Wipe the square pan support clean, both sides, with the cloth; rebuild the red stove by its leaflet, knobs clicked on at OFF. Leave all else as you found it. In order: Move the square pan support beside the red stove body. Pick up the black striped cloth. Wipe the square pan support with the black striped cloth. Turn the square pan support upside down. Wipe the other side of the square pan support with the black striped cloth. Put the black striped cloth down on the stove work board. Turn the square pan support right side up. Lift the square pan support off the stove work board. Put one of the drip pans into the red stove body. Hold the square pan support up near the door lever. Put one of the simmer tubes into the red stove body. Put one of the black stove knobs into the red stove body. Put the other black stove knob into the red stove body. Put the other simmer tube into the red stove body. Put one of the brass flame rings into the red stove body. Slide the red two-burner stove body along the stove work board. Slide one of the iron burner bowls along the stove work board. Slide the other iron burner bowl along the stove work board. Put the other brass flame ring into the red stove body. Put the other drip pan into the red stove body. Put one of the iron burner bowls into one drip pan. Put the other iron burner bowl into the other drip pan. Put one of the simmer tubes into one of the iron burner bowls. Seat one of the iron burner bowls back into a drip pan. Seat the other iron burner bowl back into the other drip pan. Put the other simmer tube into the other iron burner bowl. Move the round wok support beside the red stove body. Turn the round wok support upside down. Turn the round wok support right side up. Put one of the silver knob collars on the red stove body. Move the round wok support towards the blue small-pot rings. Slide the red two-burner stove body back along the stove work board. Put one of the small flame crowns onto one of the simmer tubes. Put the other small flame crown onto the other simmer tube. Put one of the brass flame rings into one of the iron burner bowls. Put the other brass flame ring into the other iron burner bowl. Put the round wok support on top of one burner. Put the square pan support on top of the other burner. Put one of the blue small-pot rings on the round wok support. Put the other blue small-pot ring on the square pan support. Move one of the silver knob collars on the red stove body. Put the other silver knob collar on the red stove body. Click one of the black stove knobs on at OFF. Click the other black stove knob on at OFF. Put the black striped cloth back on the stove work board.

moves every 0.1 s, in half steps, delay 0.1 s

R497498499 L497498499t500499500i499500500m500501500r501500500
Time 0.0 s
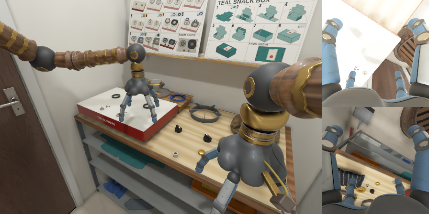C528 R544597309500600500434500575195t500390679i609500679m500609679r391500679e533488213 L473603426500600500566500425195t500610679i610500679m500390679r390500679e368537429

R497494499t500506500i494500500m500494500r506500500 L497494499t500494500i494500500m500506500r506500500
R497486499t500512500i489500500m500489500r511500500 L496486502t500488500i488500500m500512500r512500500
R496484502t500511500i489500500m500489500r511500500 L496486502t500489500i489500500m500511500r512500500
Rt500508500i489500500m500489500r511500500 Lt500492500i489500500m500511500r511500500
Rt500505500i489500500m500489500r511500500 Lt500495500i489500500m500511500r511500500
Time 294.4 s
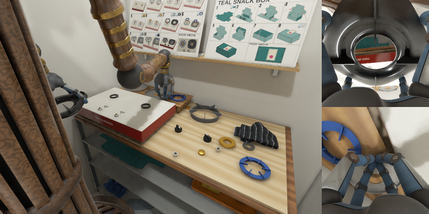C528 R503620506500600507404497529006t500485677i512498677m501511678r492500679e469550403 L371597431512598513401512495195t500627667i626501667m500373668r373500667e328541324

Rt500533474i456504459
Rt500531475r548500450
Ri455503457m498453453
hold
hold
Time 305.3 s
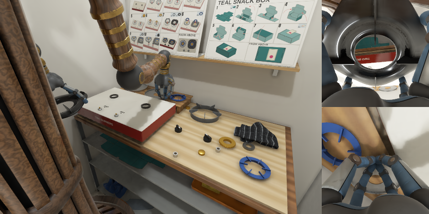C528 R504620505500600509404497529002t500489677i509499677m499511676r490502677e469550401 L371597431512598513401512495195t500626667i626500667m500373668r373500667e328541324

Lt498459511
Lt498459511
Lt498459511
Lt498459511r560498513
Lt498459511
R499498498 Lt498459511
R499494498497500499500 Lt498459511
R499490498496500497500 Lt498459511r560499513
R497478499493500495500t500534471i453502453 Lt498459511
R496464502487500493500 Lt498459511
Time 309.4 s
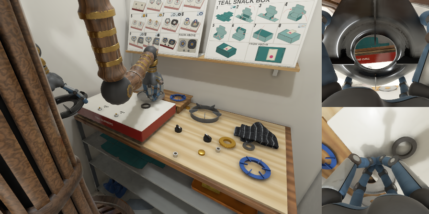C528 R486612484503600504404502529000t500492675i508501677m498510676r491500677e459556381 L371597431512598513401512495195t500626667i626500667m500373667r373500667e328541325

R491504491 Lt498458511
R484504486 Lt498458511
R479504481 Lt498458511
R477504481 Lt498458511
R476504479 Lt498458511
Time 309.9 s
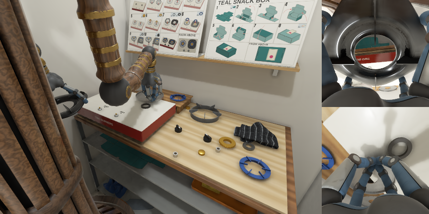C528 R484612482503600504404502529000t500492675i508502677m497510676r491500677e458556378 L371597431512598513401512495195t500626667i626500667m500373667r373500667e328541325

R480504483 Lt498458511
R485504488 Lt498458511
R491504491 Lt498458511
Ri453498452 Lt498458511
Lt498458511
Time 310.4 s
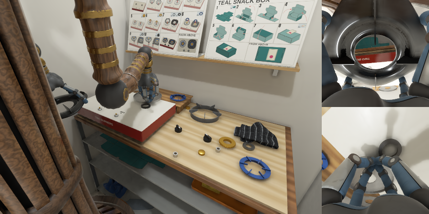C528 R479612478503600504404502529000t500492674i508502677m497510676r491500677e457556374 L371597431512598513401512495195t500626667i626500667m500373667r373500667e328541325

Lt498458511
R499498498500500500500 Lt498458511
Lt498458511
Lt498458511
Lt498458511
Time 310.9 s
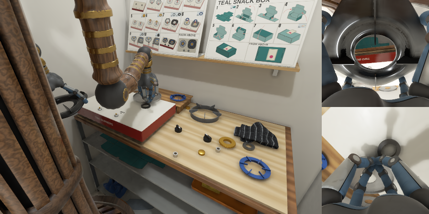C528 R479612478503600504404502529000t500492674i508502677m497510676r491500677e457556374 L371597431512598513401512495195t500626667i626500667m500373667r373500667e328541325

Lt498458511
Rt500526479i457498458m503458461r543500459 Lt498458511
Rt500512491i476499480m503476481r525500480 Lt498458511
Rt500494501i502499497m503501498r499499497 Lt498458511
Rt500488504i513500502m504511503r488500502 Lt498458511i433500512
Rt500489504r489500503 Lt498458511
Rm502508503 Lt498458511
R501498497t500493503i503500501 Lt498458511
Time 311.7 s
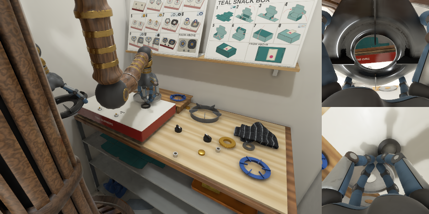C528 R479611478503600504404502529014t500484676i518501678m501518678r482499678e457556374 L371597431512598513401512495195t500626667i627500667m500373667r373500667e328541325

R500490500t500499500m500501500r499500500 Lt497458511
R499480512t500501500i500499500m499500500 Lt497458511
R496472527r501500500 Lt497458511
R491472547i499499500m499499500 Lt497458511
R489478566t500501500 Lt497458511
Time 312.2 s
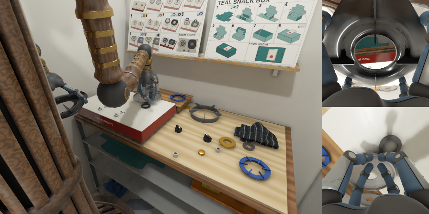C528 R479608481503600504404502529022t500479679i521501679m501521679r479499679e458556377 L371597431512598513401512495195t500626667i627500667m500373667r373500667e328541325

R489484566 Lt497458512
R491490547 Lt497458512
R495494525 Lt497458511
Lt497458511
Lt497458511
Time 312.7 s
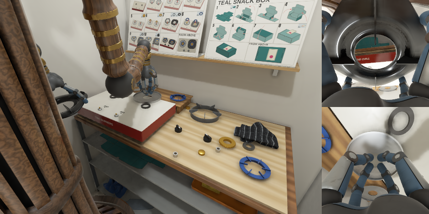C528 R477605495503600503404502529020t500480679i520500679m500520679r480499679e461554391 L371597431512598513401512495195t500626667i627501667m500373668r373500667e328541324

R499498498 Lt497458511
Lt497458511
Rt500494502i506500502m500506502r494501502 Lt497458512m501565513
Rt500464508i536500508m500535508r465501508 Lt497458512
Rt500426503i579500502m500578502r422500502 Lt497458512
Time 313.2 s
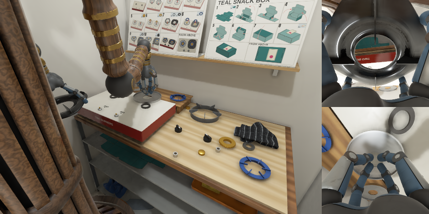C528 R477605496503600504404502529023t500479679i521500679m500521679r479500679e461554391 L371597431512598513401512495195t500626667i627500667m500373668r373500667e328541324

Rt500402482i598500486m500599485r402500486 Lt497458511
Rt500422473i583500475m500582477r417500475 Lt497458511i433499512
Rt500457478m500548478 Lt497458512
Rt500485490 Lt497458512
Rr493500495 Lt497458511
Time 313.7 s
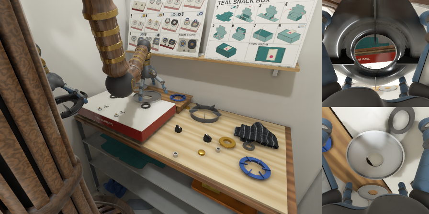C528 R477605495503600504404502529195t500374667i632500666m500631667r369500666e461554391 L371597431512598513401512495195t500626667i627500667m500373668r373500667e328541324

Lt497458511
Rt500499498 Lt497458512
Rt500500499 Lt497458512
R499498498501502502500t500510508i494500503m500494503r507500503 Lt497458511
R499498498501506502500t500513511i488500507m500488507r513500507 Lt497458511
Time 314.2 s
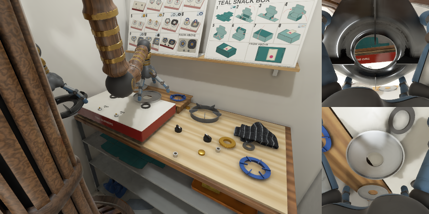C528 R477605496503600504404501529195t500364659i638500662m500638662r362500662e461554391 L371597431512598513401512495195t500626667i626500667m500373668r373500667e328541324

R498498501500512500500t500511509i488500506m500488507r513500508 Lt497458512
R498498505498520501500t500509507i490500506m500489507r512500508 Lt497458512
R499498507498528501500t500502502i492500505m500492505r506500504 Lt497458512
R497498508499536503500t500502501r504500503 Lt497458511
R497496508499540503500t500499499i498500501r501500501 Lt497458511
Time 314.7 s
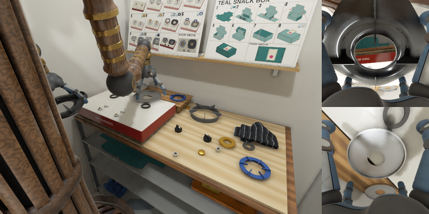C528 R476605497502600503411501546195t500378672i622500671m500622672r379500672e461553393 L371597431512598513401512495195t500626667i626500667m500373667r373500667e328541324

R498496510499540503500t500506502i490500504m500489505r511500505 Lt497458512r561499513
R498496510499540503500t500501501i499500501m500499501r501500501 Lt497458512
R497496508499540503500t500503502i494500503m500494503r507500503 Lt497458512
R497498508498538501500t500510504i484500506m500485505r516500505 Lt497458511
R497500508498536501500t500499500i503500499m500503498r497500498 Lt497458511
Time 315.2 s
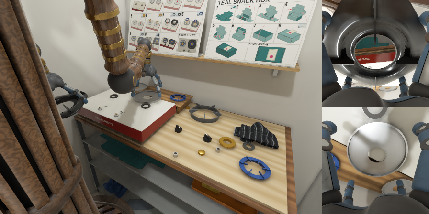C528 R476604500501600501436499577195t500382673i615500675m500615675r386500675e461552397 L371597431512598513401512495195t500626667i627500667m500373667r373500667e328541324

R499504507499530503500t500496499 Lt497458512
R498506505501524502500 Lt497458512
R499508503500516500500r495500498 Lt497458512m502565513
R500508500500508500500 Lt497458511
R500506500 Lt497458511
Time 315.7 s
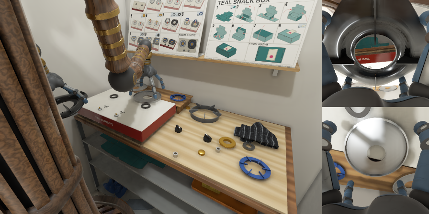C528 R476606502500600500455500589195t500380673i619500673m500619673r381500673e461551400 L371597431512598513401512495195t500626667i627500667m500373667r373500667e328541324

R499502498 Lt497458512
Lt497458512
Lt497458512
Lt497458511
Lt497458511
R499500498 Lt497458512
R498504496 Lt497458512
R497510495 Lt497458512
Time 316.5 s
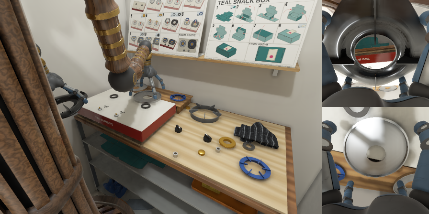C528 R476607502500600500456500590195t500380673i620500673m500619673r380500673e461551400 L371597431512598513401512495195t500626667i627500667m500373667r373500667e328541324

R497518495500502500500 Lt497458511
R495522496 Lt497458511
R495524496 Lt497458512
R498520496 Lt497458512
R501514497 Lt497458512
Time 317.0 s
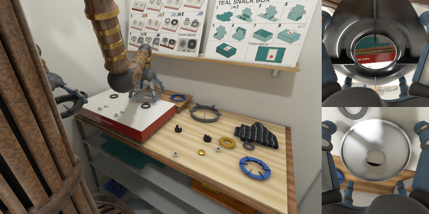C528 R475612501500600500457500590195t500380673i620500673m500619673r380500673e461552398 L371597431512598513401512495195t500626667i627500667m500373667r373500667e328541324

R499508498 Lt497458511
R499502498 Lt497458511
Lt497458512
Rt500506503i496500502m500499501r502500501 Lt497458512
Rt500512506i491500506m500494505r508500505 Lt497458512
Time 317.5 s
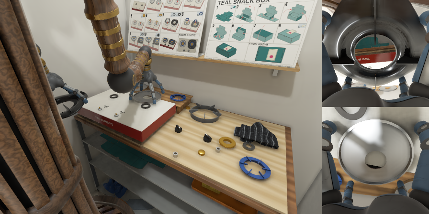C528 R475614501500600500456500590195t500380673i619500673m500619673r380500673e461552398 L371597431512598513401512495195t500626667i627500667m500373667r373500667e328541324

Rt500514505i487500505m500490506r511500506 Lt497458511
Ri487500504m500488505r511500505 Lt497458511
Ri488500501m500486502r511500502 Lt497458512
Ri499500500m500489501r511500501 Lt497458512
Rt500494499i496500502m500496502r505500502 Lt497458512
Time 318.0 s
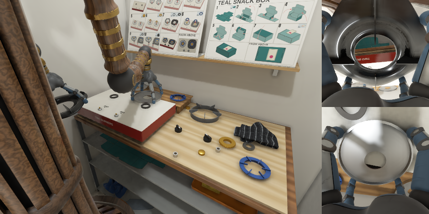C528 R475614501500600500456500590193t500394679i605500678m500606678r393500678e461552398 L371597431512598513401512495195t500626667i627500667m500373667r373500667e328541324

R499498498500500500500t500502501i482500505m499486505r515501505 Lt497458511
Rt500511503i469500506m499473507r528501507 Lt497458511
Rt500515504i466501505m499468506r533501506 Lt497458512
Rm500470505 Lt497458512
Lt497458512
Rm500472504 Lt497458511
R499496498t500514503 Lt497458511
R501490497 Lt497458512
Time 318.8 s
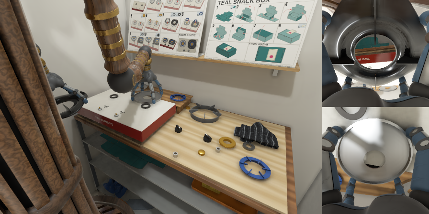C528 R475614501500600500456500590190t500392679i604498679m500602680r395498679e461552398 L371597431512598513401512495195t500626667i627500667m500373667r373500667e328541324

R500482496 Lt497458512
R499478489 Lt497458512
R499478476 Lt497458511
R501480462 Lt497458511
R500488448 Lt497458512
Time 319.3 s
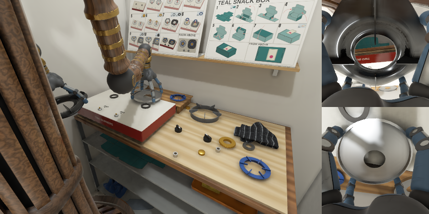C528 R475610499500600500456500590190t500393679i604498679m500602680r395498679e460553396 L371597431512598513401512495195t500626667i627500667m500373667r373500667e328541324

R499494440 Lt497458512
R498498434 Lt497458512
R499500433 Lt497458511
R499500433 Lt497458511
R499500433 Lt497458512
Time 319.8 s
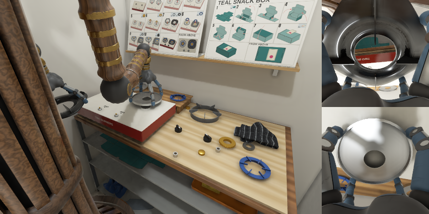C528 R475609483500600501456499590190t500393679i604498679m500602680r395498679e458556381 L371597431512598513401512495195t500626667i627500667m500373667r373500667e328541324

R499500440 Lt497458512
R500498451 Lt497458512
R500498464 Lt497458511
R500500478 Lt497458511
R499498489 Lt497458512m501566513
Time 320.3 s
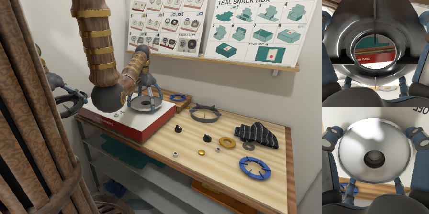C528 R475609469500600500456499590190t500393679i604498679m500602680r395498679e456557368 L371597431512598513401512495195t500626667i627500667m500373667r373500667e328541325

Ri467503505r532503506 Lt497458512
Lt497458512
Lt497458511
Lt497458511
R499502498 Lt497458512
R498506501 Lt497458512
R496510502 Lt497458512
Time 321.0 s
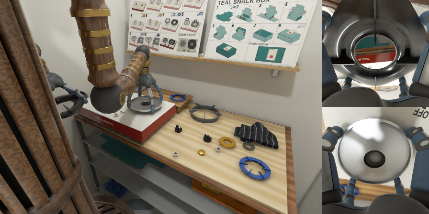C528 R475610468500600500456500590190t500393679i604498679m500602680r395498680e455557367 L371597431512598513401512495195t500626667i627500667m500373668r373500667e328541325

R496514502 Lt497458511
R498514501 Lt497458511
R500512500 Lt497458512
R499508498 Lt497458512
R499504498 Lt497458512
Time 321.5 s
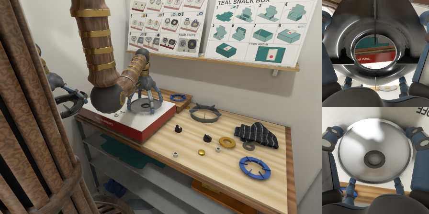C528 R474614468500600500456500590190t500393679i604498679m500602680r395498680e455557367 L371597431512598513401512495195t500626667i627500667m500373668r373500667e328541325

Lt497458512
R499500498499498498500 Lt497458511
Lt497458511
Lt497458512
Rt500511503i475502505m500480504r524503505 Lt497458512
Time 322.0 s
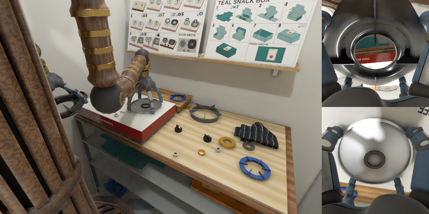C528 R474614468500600500456500590190t500393679i604499679m500602680r395498680e455557367 L371597431512598513401512495195t500626667i627500667m500373668r373500667e328541325

Rt500504501i492501502m500493502r508501502 Lt497458512r561498513
Rt500499500i501500500m500501500r499500500 Lt497458511
Rt500498500i501500500r499500500 Lt497458511
Rt500498500i501500500m500501500r499500500 Lt497458512
Rt500498500i502500500m500501500r498500500 Lt497458512
Rt500495498i506500499m500506498r495500498 Lt497458512
Rt500492496i510501496m500513494r490501495 Lt497458511
Rt500494497m500515493r493501496 Lt497458511
Rm500508496 Lt497458512
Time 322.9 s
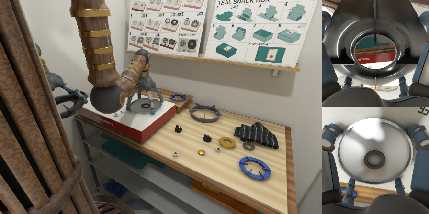C528 R474614468500600500456500590195t500385676i612499678m500610678r388499677e455557367 L371597431512598513401512495195t500626667i627500667m500373667r373500667e328541325

Rm500502499 Lt497458512
Rm500499501 Lt497458511r561499513
Rt500501500r499501500 Lt497458511
Lt497458512
Lt497458512
R501490497 Lt497458512
R502480495 Lt497458511
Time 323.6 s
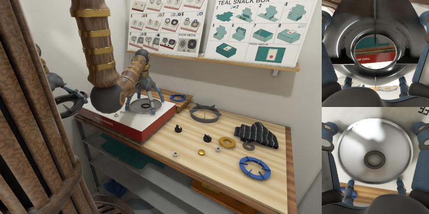C528 R474614468501600500456500590195t500383675i617500675m500618675r383500675e455557367 L371597431512598513401512495195t500626667i627500667m500373668r373500667e328541325

R506470481 Lt497458511
R514466461 Lt497458512
R522472442 Lt497458512
R525482431 Lt497458512
R522490442 Lt497458511
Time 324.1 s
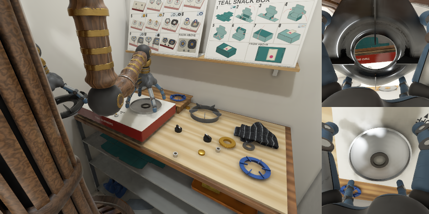C528 R477607461501600500456500590195t500383675i617500675m500618675r383500675e454557361 L371597431512598513401512495195t500626667i627500667m500373668r373500667e328541325

R514494461 Lt497458511
R508496480 Lt497458512
Lt497458512
Lt497458512
Lt497458511
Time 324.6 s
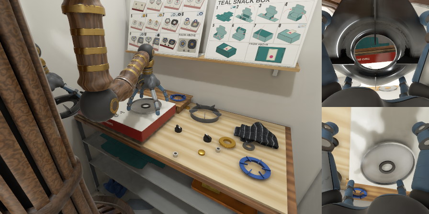C528 R481606452500600500456500590195t500383675i617500675m500618675r383500675e453556354 L371597431512598513401512495195t500626667i627500667m500373668r373500667e328541325

Lt497458511
Rt500501501i499500501m500498501r501500501 Lt497458512
Rt500503502i497500502m500496502r504500502 Lt497458512
Rt500506503i494500503m500494503r506500503 Lt497458512
Rt500506503i494500503m500494503r506500503 Lt497458511
Lt497458511
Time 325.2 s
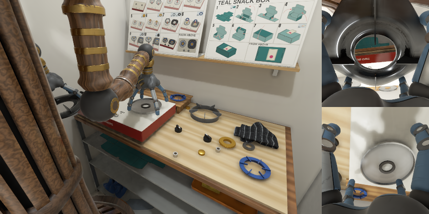C528 R481606452500600500456500590195t500387677i613500677m500613677r387500677e453556354 L371597431512598513401512495195t500626667i627500667m500373668r373500667e328541325

Lt497458512
Rr501500501 Lt497458512
Lt497458512
Rt500503500i496500500m500496500r504500500 Lt497458511
R503496489504500500500t500508500i491500500m500491500r510500500 Lt497458511
R510494479512500496500t500512500i488500500m500487500r512500500 Lt497458512
R518488464521500494500t500510500i488500500m500488500r512500500 Lt497458512
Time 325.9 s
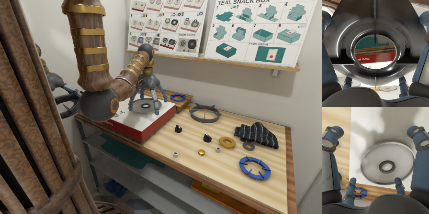C528 R481606452500600501456499590192t500394679i605500679m500605679r395500679e453556353 L371597431512598513401512495195t500626667i627500667m500373668r373500667e328541325

R524484450529498492500t500507500i488500500m500488500r511500500 Lt497458512
R528482441533498490500t500505500i488500500m500488500r511500500 Lt497458511
R529482438537498488500t500505500i488500500m500488500r511500500e454452371 Lt497458511
R530482440538500487500t500506500i488500500m500488500r512500500e454440366 Lt497458512
R530482440538500487500t500508500i488500500m500488500r512500500e471428364 Lt497458512
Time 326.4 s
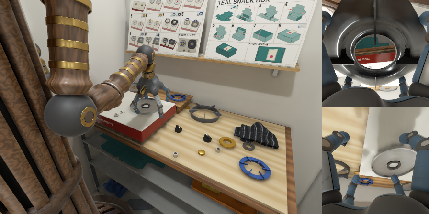C528 R488602440508596527454480586158t500408679i586500679m500586679r413500679e444548325 L371597431512598513401512495195t500626667i627500667m500373668r373500667e328541325

R530486440538498487500t500509500i488500500m500488500r512500500e478420370 Lt497458512
R526494442539498489500t500509500i488500500m500488500r512500500 Lt497458511
R523504443537498490500t500509500i488500500m500488500r512500500e491410390 Lt497458511
R517518449537498488500t500510500i488500500m500488500r512500500e511414402 Lt497458512
R510532454537500488500t500510500i488500500m500488500r512500500e523424421 Lt497458512
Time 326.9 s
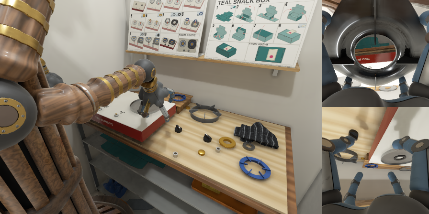C528 R496599425517580558449457574127t500421679i568500679m500568679r431500679e439528293 L371597431512598513401513495195t500626667i627500667m500373668r373500667e328541325

R507540456536500491500t500510500i488500500m500488500r512500500e539436435 Lt497458512
R503544458534500492500t500512500i488500500m500488500r512500500e562450450 Lt497458511
R502550461533500490500t500512500i488500500m500488500r512500500 Lt497458511
R501556463533500490500t500512500i488500500m500488500r512500500 Lt497458512
R502560465533500490500t500513500i488500500m500488500r513500500 Lt497458512
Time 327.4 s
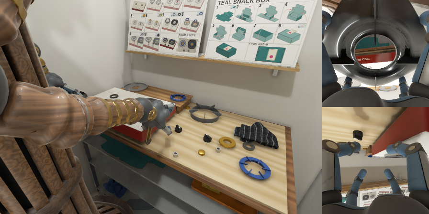C528 R498608415523556580444441557091t500439679i550500679m500549679r450500679e452512277 L371597431512598513401513495195t500626667i627500667m500373668r373500667e328541325

R501558475531500491500t500513500i488500500m500488500r513500500 Lt497458512
R500552487525500492500t500513500i488500500m500488500r513500500 Lt497458511
R497540495517500494500t500513500i488500500m500489500r512500500 Lt497458511
R497526499512500496500t500513500i494500500m500494500r506500500 Lt497458512
R496514502t500513500i495500500m500495500r504500500 Lt497458512
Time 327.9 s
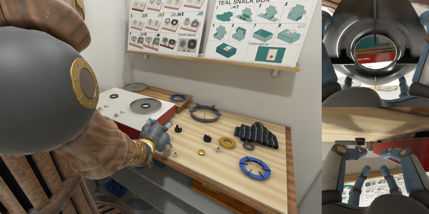C528 R498621409526532591438433541053t500460679i532500679m500532679r468500680e470517282 L371597431512598513401512495195t500626667i627500667m500373668r373500667e328541325

R496506502502500499500t500509496i486500494m500486494r514500494 Lt497458512i433499513
Rt500502500i498500500m500498500r502500500 Lt497458511
Rt500501501 Lt497458511
Rr494500502 Lt497458512
Rt500502500 Lt497458512
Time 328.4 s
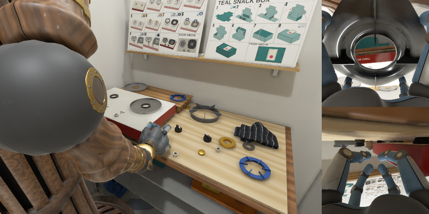C528 R498623409526529592438432539034t500471679i524500678m500525678r475500678e470519283 L371597431512598513401512495195t500626667i627500667m500373668r373500667e328541325

Lt497458512
R499500503 Lt497458511
Lt497458511
R501500502 Lt497458512
Lt497458512
Lt497458512
R499498503t500499500i501500500m500501500 Lt497458511
R499490503496500502500 Lt497458511
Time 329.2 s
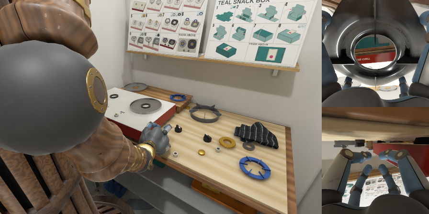C528 R498623409526529592438432539034t500473679i527500679m500527679r472500679e471519284 L371597431512598513401512495195t500626667i627500667m500373668r373500667e328541325

R499478503490500503500 Lt497458512
R498464505482502505500 Lt497458512
R499452512476502506500 Lt497458512r562499513
R501446515472502507500 Lt497458511
R502446521469504509500 Lt497458511
